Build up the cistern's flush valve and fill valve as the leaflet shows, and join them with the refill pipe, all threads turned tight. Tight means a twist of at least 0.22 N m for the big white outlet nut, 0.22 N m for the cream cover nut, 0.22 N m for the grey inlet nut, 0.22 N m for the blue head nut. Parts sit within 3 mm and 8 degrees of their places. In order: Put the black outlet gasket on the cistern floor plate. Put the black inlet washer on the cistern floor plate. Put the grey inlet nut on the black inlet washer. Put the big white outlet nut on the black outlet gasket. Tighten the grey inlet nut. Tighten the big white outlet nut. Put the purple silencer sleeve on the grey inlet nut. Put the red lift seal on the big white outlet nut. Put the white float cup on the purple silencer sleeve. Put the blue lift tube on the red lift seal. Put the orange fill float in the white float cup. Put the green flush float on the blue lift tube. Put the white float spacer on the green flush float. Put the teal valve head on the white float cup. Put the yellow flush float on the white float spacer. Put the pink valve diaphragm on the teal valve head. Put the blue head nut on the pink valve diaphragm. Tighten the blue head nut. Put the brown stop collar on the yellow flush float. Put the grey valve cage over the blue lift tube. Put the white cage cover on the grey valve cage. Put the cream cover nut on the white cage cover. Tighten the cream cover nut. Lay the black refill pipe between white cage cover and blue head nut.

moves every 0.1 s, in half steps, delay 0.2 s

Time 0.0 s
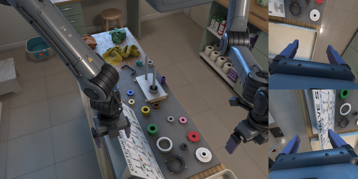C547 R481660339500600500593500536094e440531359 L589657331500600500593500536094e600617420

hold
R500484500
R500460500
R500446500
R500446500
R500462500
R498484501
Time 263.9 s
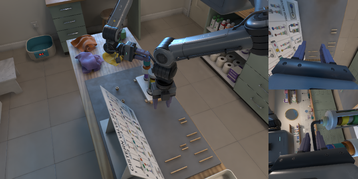C547 R517666465594512468485599494023e499598532 L529676389500600500599500515047e585568361

R481450511e485464514
R487434510
R490420511
R490418515
R489428521 L501500502
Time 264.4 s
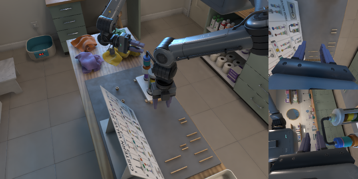C547 R511652468594512468485599494023e496590535 L529676389500600500599500515047e585568361

R492444521
R492458519
R494474513
R497490507
hold
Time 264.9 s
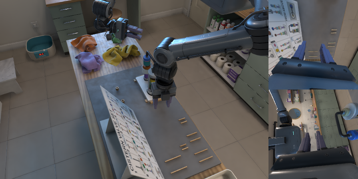C547 R509636473594513468485599494023e492579546 L529676389500600500599500515047e585568361

hold
hold
hold
hold
hold
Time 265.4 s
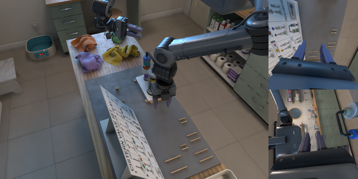C547 R509635474594512468485599494023e492578546 L529676389500600500599500515047e585568361

hold
hold
hold
hold
hold
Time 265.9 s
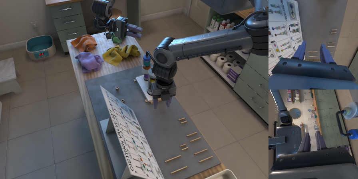C547 R509635474594512468485599494023e492578546 L529676389500600500599500515047e585568361

done
